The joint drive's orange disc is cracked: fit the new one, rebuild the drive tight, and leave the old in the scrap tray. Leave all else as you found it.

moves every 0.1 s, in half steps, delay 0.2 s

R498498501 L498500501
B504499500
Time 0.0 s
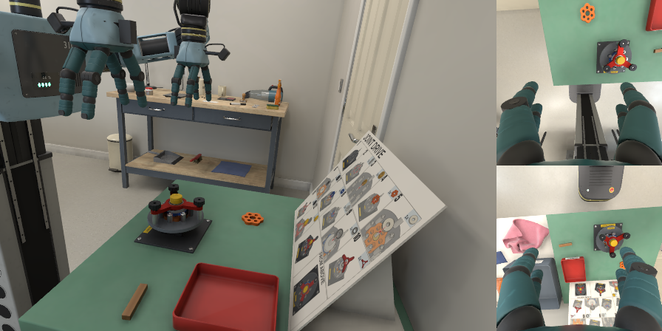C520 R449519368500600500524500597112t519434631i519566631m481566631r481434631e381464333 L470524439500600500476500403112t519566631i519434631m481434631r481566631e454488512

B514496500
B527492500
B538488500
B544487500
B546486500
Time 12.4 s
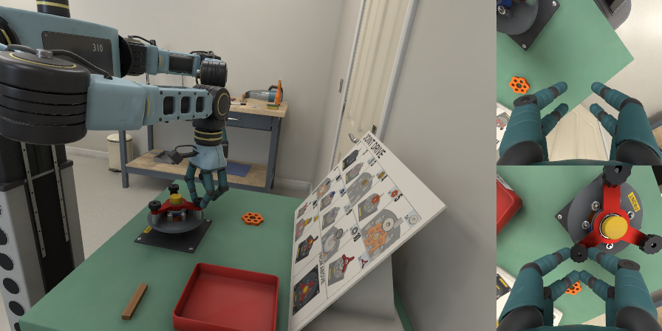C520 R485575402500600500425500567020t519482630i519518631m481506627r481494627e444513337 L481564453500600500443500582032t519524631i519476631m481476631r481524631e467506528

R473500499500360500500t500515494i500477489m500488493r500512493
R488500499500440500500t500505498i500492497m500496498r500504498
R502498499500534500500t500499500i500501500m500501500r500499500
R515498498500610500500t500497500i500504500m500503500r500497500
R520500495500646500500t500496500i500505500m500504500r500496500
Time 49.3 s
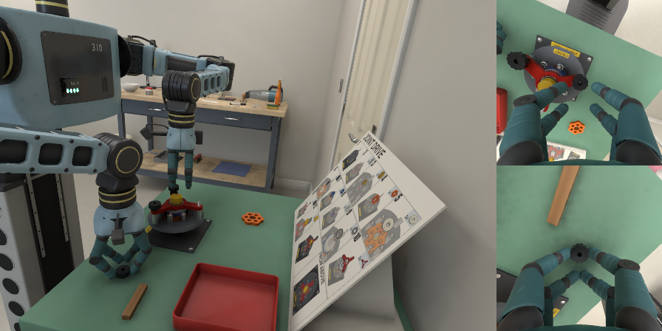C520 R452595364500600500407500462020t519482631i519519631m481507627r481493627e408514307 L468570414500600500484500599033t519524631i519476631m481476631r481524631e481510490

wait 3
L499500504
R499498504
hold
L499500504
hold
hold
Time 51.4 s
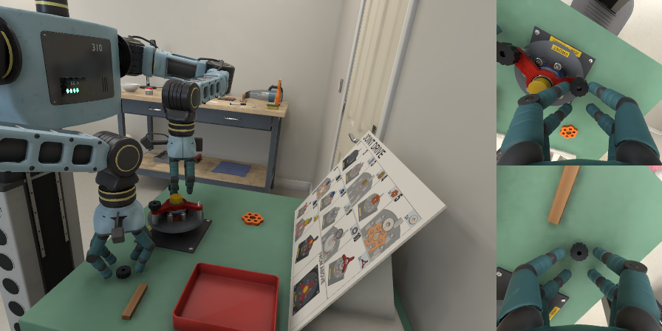C520 R452594365500600500407500462038t519473631i519527631m481521630r481479630e408514307 L468575416500600500465500594022t518519632i519480631m481482631r481518631e481513491

L475498514500336500500t500479490i500532483m500520489r500480489
L473498507500336500500t500479491m500517491r500483491
L472498503500336500500
R498498501 L474498495500336500500
L477498492500336500500
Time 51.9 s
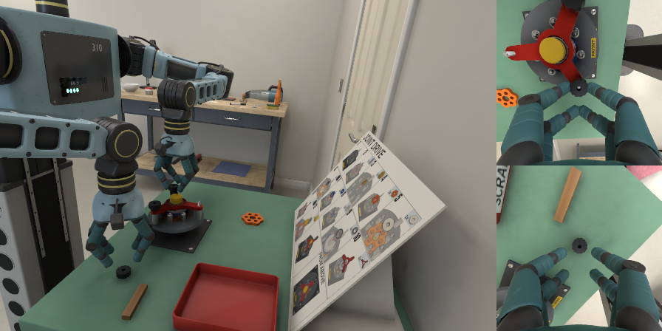C520 R452588365500600500407500462033t519475631i519525631m481524631r481476631e407512306 L464575419500600500401500514019t518517630i519482631m481495626r481505626e480516493

L479498486500336500500t500481492i500529486m500515492r500485492
L484498483500336500500t500482493i500528487m500513493r500487493
L489498480500336500500t500483493i500526488m500512493r500488493
L494498478501336498500t500484494i500525489m500511494r500489494
L498498477501336498500i500524490m500510495r500490495
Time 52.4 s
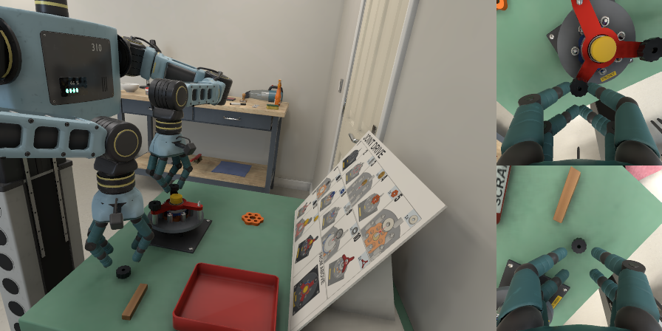C520 R451588365500600500407500462033t519475631i519525631m481524631r481476631e407512306 L460575417499600500443500418019t518517630i519482631m481495627r481505627e479522491

L503498480501352498500t501488496i500518493m500507496r500493496
L500500494500434500500t500496499i500506498m500503499r500497499
L497500510498530499500t500501500i500499500m500499500r500501500
L496500522498610499500t500503500i500497500m500497500r500503500
L497500526500648500500t500505500i500496500m500495500r500505500
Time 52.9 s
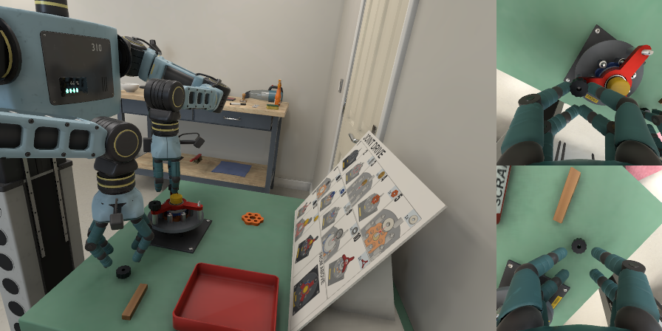C520 R451588365500600500407500462033t519475631i519525631m481524631r481476631e407512306 L460575412499600500539500408020t518518631i519481631m481494627r481506627e477527486

L503498528500660500500
L505498526500662500500i500499500
L513498522500662500500t500499500m500493502r500507502
L518498519500664500500t500499500i500499500m500491503r500509503
L521500514500664500500m500490503r500510503
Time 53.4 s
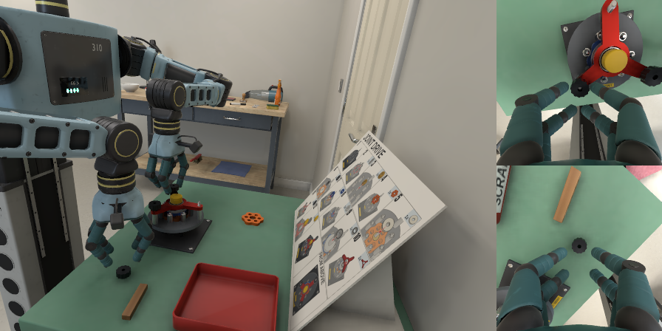C520 R452588365500600500407500462033t519475631i519525631m481524631r481476631e407512306 L460575416500600500454500411029t518523631i519477631m481489627r481511627e479522490

L524498511500664500500t500501500i500499500
L524500504500664500500m500495501r500505501
L523498498500664500500m500497501r500503501
L522500494500664500500
L520498489500664500500t500495500i500505500m500504500r500496500
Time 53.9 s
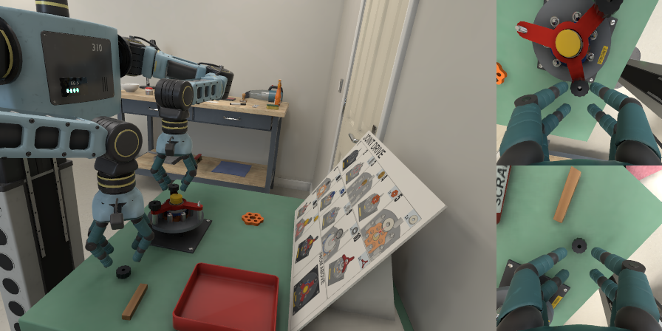C520 R452588365500600500407500462033t519475631i519525631m481524631r481476631e407512306 L464575419500600500400500502030t518523631i519477631m481479630r481521630e480516493

L517500484500662500500
L512498480500654500500i500505500m500505500r500495500
L506498485500614500500t500498499i500504499m500504499r500496499
Lt500491497i500516494m500514495r500486495
L501498498500528500500t500483492i500527487m500524488r500476488
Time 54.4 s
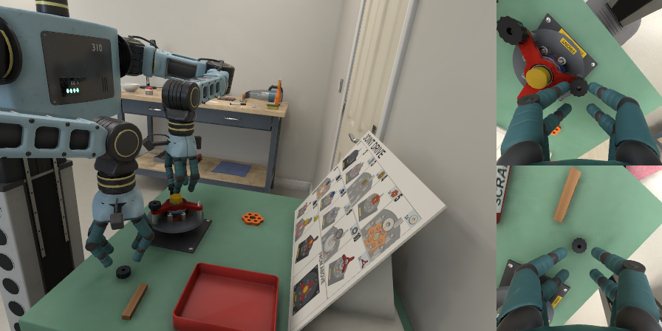C520 R452588365500600500407500462033t519475631i519525631m481524631r481476631e407512306 L468575416500600500457500590023t518519631i519480631m481481631r481519631e481512491

Lt500480491i500531484m500527486r500474486
Lt500480491i500532484r500480489
Lt500481492i500531484m500516491r500484491
Li500531485m500515492r500484492
Li500530485r500485492
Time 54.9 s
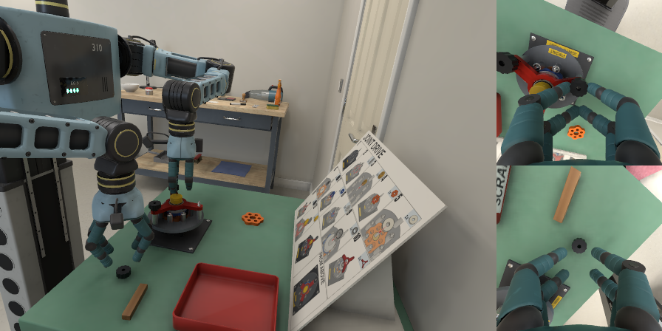C520 R452588365500600500407500462033t519475631i519525631m481524631r481476631e407512306 L469575415500600500485500599019t518517630i519482631m481495626r481505626e481512490

Lt500482493i500529486m500514493
Lt500483493i500528486r500487493
Lt500484494i500527488m500512494r500488494
Lt500485495i500525489m500511495r500490495
Lt500486495i500524490m500509496r500491496
Lt500487495i500522490m500508496r500492496
Lt500489497i500519493m500505498r500495498
Lt500491497i500516494m500502499r500498499
L496498507500474500500t500493498i500513495m500499500r500501500
L494498515500426500500t500494499i500511497m500498501r500502501
L490498520500380500500t500496499i500509497m500496501r500504501
L486498523500352500500
L480498520501342498500i500508498m500496502r500504502
L477498517500338500500t500496499i500507498
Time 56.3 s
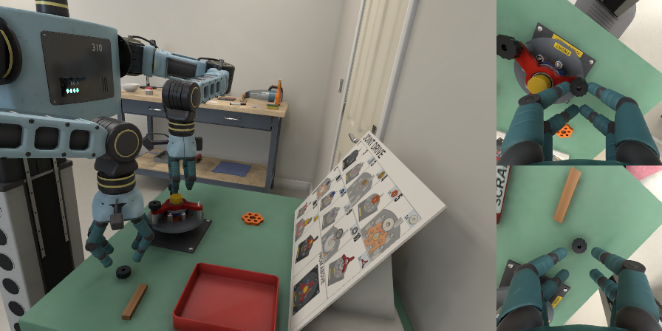C520 R452588365500600500407500462033t519475631i519525631m481524631r481476631e407512306 L468575416500600500457500590020t518518631i519481631m481492628r481508628e481512491

L475498510500336500500t500494498i500510497m500501500r500499500
L474500505500336500500
L473500499500336500500t501495498i500509497m500501499r500499499
L475500493500336500500i500508497m500499500r500501500
L476498489500336500500t500496499i500507498m500498501r500502501
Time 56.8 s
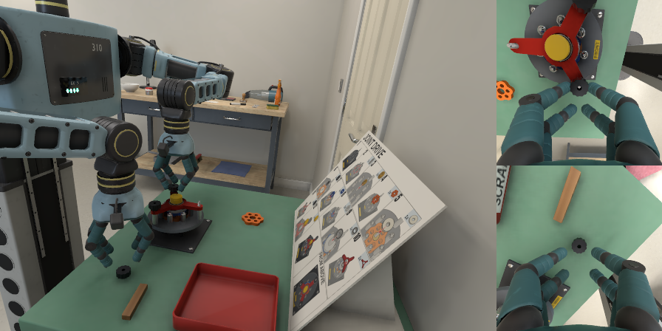C520 R451588365500600500407500462033t519475631i519525631m481524631r481476631e407512306 L464575419500600500400500503020t518518631i519481631m481490629r481511629e480516493

L479498484500336500500t500493499i500510497m500501500r500499500
L484498481500336500500t500489496i500515494m500507497r500493497
L489500478501336498500t500487495i500518492m500510495r500490495
L496500476501336498500t500491497i500514495m500505498r500495498
L502498478501336498500t500493498i500510497m500498501r500501501
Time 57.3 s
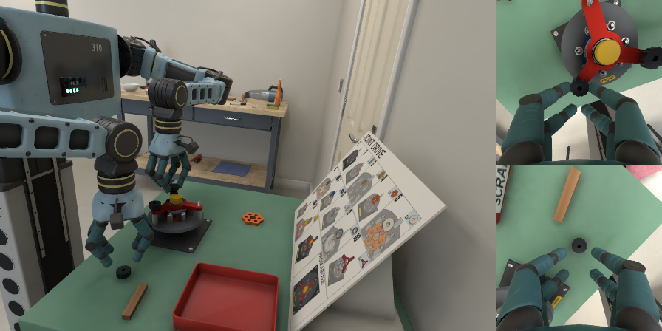C520 R452588365500600500407500462033t519475631i519525631m481524631r481476631e407512306 L460575416499600500453500412020t518518631i519482631m481490629r481510628e479521490

L502498486500388500500t500497499i500505498m500499500
L500500500500482500500t501500500i500501500m500501500r500499500
L496500515500574500500t500502500i500498500m500499500r500501500
L498498524498632499500t500504500i500496500m500496500r500504500
L501498527500656500500t500504500i500496500r500505500
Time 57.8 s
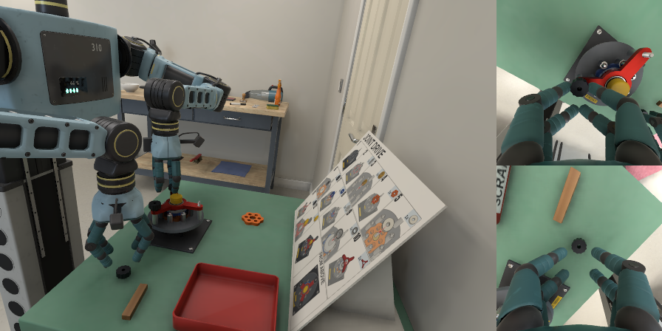C520 R451588365500600500407500462033t519475631i519525631m481524631r481476631e407512306 L460575412499600500538500407021t518519631i519481631m481492627r481508628e478526486

L505498526500662500500m500496500
L510500525500664500500t500501500i500499500m500493501r500506501
L515500523499664502500m500491503r500508502
L518500517499664502500m500491503r500509503
L522498512500664500500m500493502r500507502
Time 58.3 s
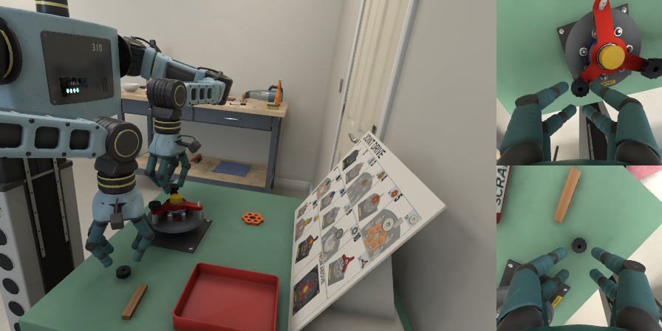C520 R452588365500600500407500462033t519475631i519525631m481524631r481476631e407512306 L460575417500600500444500417030t518523631i519477631m481488628r481513628e479520491

L523498506500664500500r500505501
L524498502500662500500m500497501r500503501
L522498496500662500500
L522498489500664500500
L519500484500664500500t500495500i500506500m500505500r500495500
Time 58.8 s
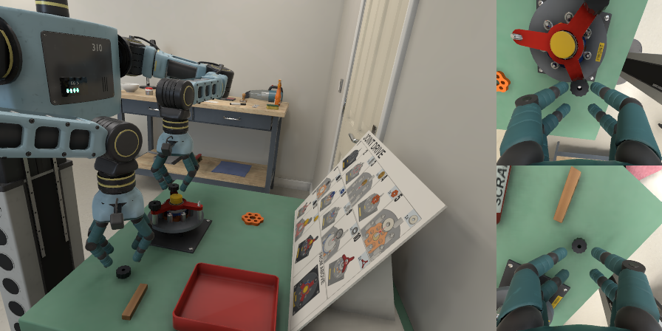C520 R452588365500600500407500462033t519475631i519525631m481524631r481476631e407512306 L464575419500600500401500513030t518523631i519477631m481478631r481522631e480515493

L515500481500664500500
L508500488500610500500t500495500
L500498500500516500500t500498499i500505498m500504499r500496499
L490498514500424500500t500491496i500516493m500514494r500486494
L484498521500368500500t500484493i500527487m500524488r500476488
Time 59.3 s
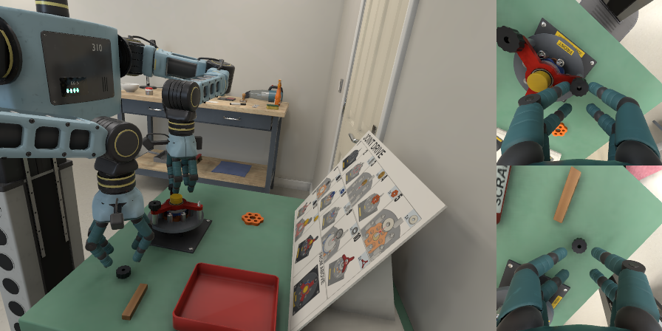C520 R452588365500600500407500462033t519475631i519525631m481524631r481476631e407512306 L468575416500600501464500593023t518519631i519480632m481482631r481518631e481512491

L480498520500346500500t500481491i500530484m500525486r500475486
L477498517500340500500t500480492i500532484m500519490r500481490
L474498512500338500500i500531484m500516492r500484492
L474498505500336500500t500481492
L473498499501336498500t501482492i500530485m500515492r500485492
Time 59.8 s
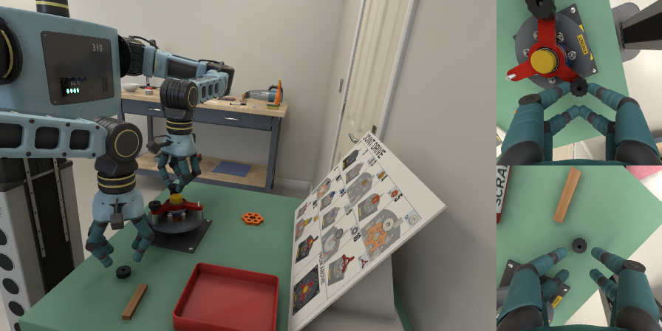C520 R452588365500600500407500462033t519475631i519525631m481524631r481476631e407512306 L466575418500600501411499546019t518517630i519482631m481495626r481505626e480514493

L475498493500336500500t501483493i500527487m500513493r500487493
L476498489500336500500t500485495i500524489m500510495r500490495
L481498485500336500500t500487495i500522490m500508496r500492496
L485498479500336500500t500487496i500521492m500507497r500493497
L489498478501336498500t500488496i500519492m500505497r500494497e492536475
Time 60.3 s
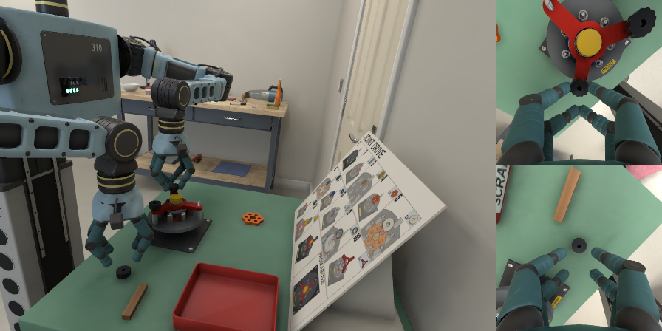C520 R451588365500600500407500462033t519475631i519525631m481524631r481476631e407512306 L461575418499600500419500441019t519518630i519483631m481495627r481506627e479519492

L496498476501336498500t500489496i500517493m500504498r500496498
L502498478501336498500t500491497i500516494m500503499r500497499
L505498483500362500500t500492498i500514495m500501500r500499500
L503500488498408499500r500499500
L501500496i500513496m500501500r500499500
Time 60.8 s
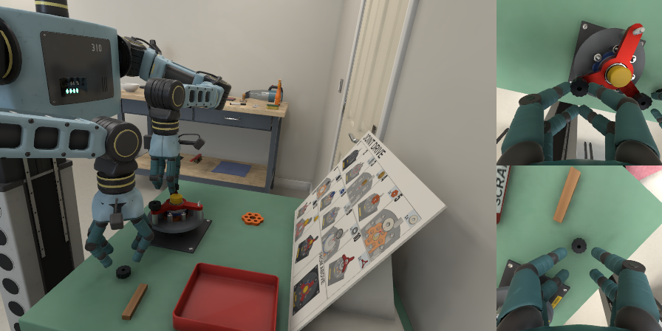C520 R451588365500600500407500462033t519475631i519525631m481524631r481476631e407512306 L459574413499600500517500402019t518518630i519482631m481494627r481506627e478525487

Lt501493498i500511496m500499500r500501500
Lt501495498i500509497m500497501r500503501
Lt501496499i500507498m500495502r500505502
L499498504500508500500t500498499i500505498m500497501r500504501
L497500512500550500500t500499500i500502500m500501500r500499500
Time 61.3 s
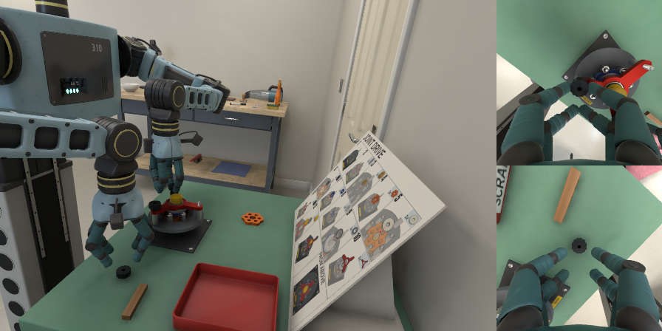C520 R452588365500600500407500462033t519475631i519525631m481524631r481476631e407512306 L460574411500600499554500416020t518518631i519482631m481492628r481508628e477527486

L495500519500598500500t500501500i500499500m500502499r500498499
L495500526500636500500t500503500i500497500m500499499r500500499
L497500528500656500500t500505500i500495500m500496500r500503500
L501498527500662500500i500496500m500496500r500504500
L506498524500664500500t500501500i500498500m500494501r500507501
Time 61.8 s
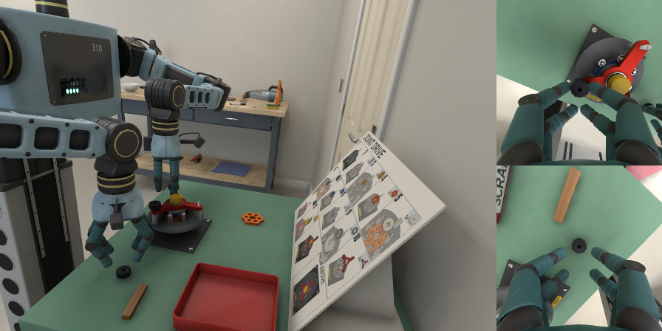C520 R452588365500600500407500462033t519475631i519525631m481524631r481476631e407512306 L459575413500600500518500402024t519521631i519480631m481491628r481509628e478525488

L513498522500662500500m500492502r500508502
L518500519500662500500m500492502r500508502
L521500514500664500500m500493502r500507502
L522500510500664500500
L524498504500664500500m500497501
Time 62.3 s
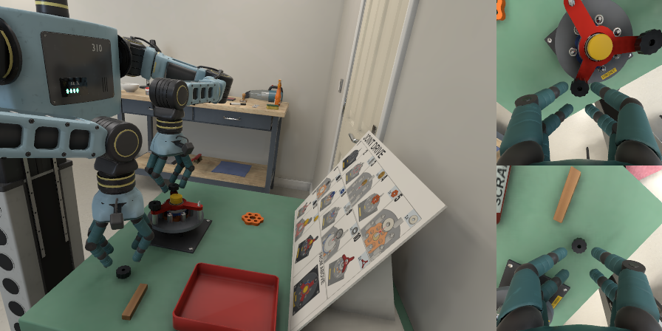C520 R452588365500600500407500462033t519475631i519525631m481524631r481476631e407512306 L461574418500600500420500439030t519523631i519477631m481482630r481518630e479519492

L525498500500664500500r500502500
L522498494500664500500
L520498487500664500500t500495500i500506500m500505500r500495500
L517500482500664500500r500496500
L511500482500646500500r500496500
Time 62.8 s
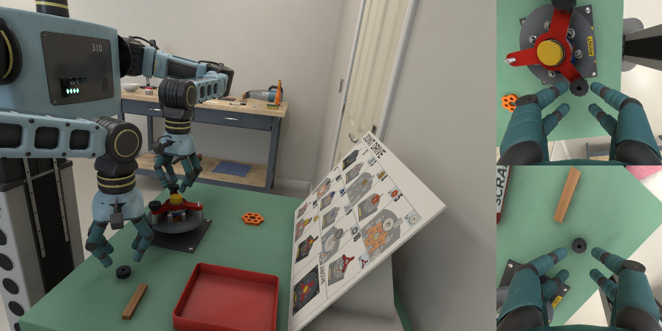C520 R452588365500600500407500462033t519475631i519525631m481524631r481476631e407512306 L466575418500600500411500545030t519523631i519477631m481478631r481523631e480514493

L504500493500564500500t500497499i500507498m500506498r500495499
L496498507500468500500t500490496i500519492m500516493r500484494
L489498518500390500500t500482492i500529485m500526487r500474487
L482498520500354500500t500481491i500530483m500525486r500475486
L478498519500342500500t500480492i500531484m500518491r500482490
